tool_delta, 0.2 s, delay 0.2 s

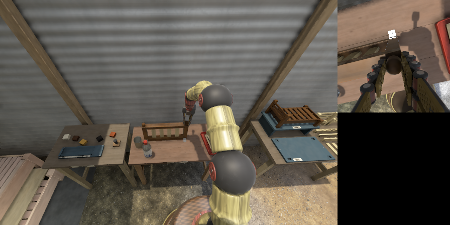R 145 846 688, -1 100 1, 99 1 -16, 27. Camera 1082, 0 73 68, 100 0 0

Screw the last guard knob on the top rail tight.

R499501500500500506491
